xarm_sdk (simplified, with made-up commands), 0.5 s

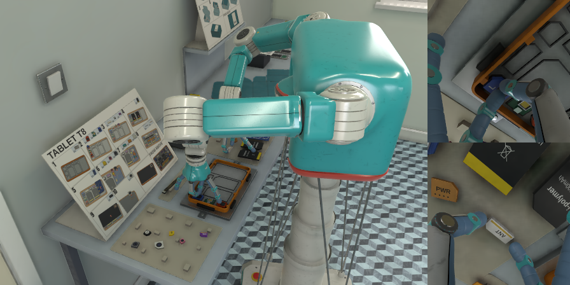R 317 -187 17, 0 0 -100, 28 96 0, 39, tips 0 -26 123, 96 0 109, 0 26 123, -96 0 108. L 385 98 30, 0 4 -100, -28 -96 -4, 0, tips 0 11 122, 75 0 122, 0 0 117, -75 0 122. Base. Camera 195 958 837, 13 -81 -57, -99 -15 -1
right.set_servo_cartesian([316.9, -186.7, 17.3, 179.9, 0.3, 163.7])
right.set_gripper_position(261)
right.move_thumb(0.0, -26.3, 123.2)
right.move_index(96.3, 0.0, 108.5)
right.move_middle(0.0, 25.8, 122.9)
right.move_ring(-95.9, 0.0, 108.4)
left.set_servo_cartesian([385.3, 98.2, 30.3, -177.7, 0.6, -16.5])
left.set_gripper_position(0)
left.move_thumb(0.0, 10.7, 122.2)
left.move_index(75.0, 0.0, 122.2)
left.move_middle(0.0, -0.4, 116.9)
left.move_ring(-75.1, 0.0, 122.3)
base.move(0.0, 0.0, 0.0)

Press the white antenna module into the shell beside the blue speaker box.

right.set_servo_cartesian([317.1, -185.9, 16.0, 180.0, 0.3, 163.7])
right.set_gripper_position(140)
right.move_thumb(0.0, -18.8, 123.2)
right.move_index(96.1, 0.0, 108.6)
right.move_middle(0.0, 18.3, 122.9)
right.move_ring(-96.0, 0.0, 108.3)
left.set_servo_cartesian([386.4, 99.6, 30.0, -177.4, 0.6, -16.5])
left.move_thumb(0.0, 9.2, 121.2)
left.move_index(85.2, 0.0, 116.7)
left.move_middle(0.0, -6.9, 120.4)
left.move_ring(-84.9, 0.0, 116.8)
